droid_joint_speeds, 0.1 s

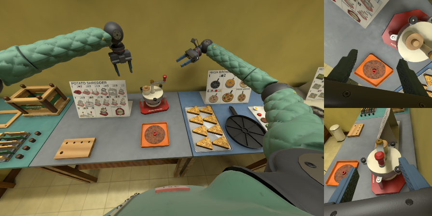R joints 63 54 -54 82 -46 79 -73, 856 -335 375, -6 90 -42, 100 7 0, 70. L joints 91 32 -84 97 -89 96 -98, 802 54 383, 0 0 -100, 29 -96 0, 70. Torso joints 780. Base. Head -14 47. Camera 143 -23 737, 65 -16 -74, -24 -97 0

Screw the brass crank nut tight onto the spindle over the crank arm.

done
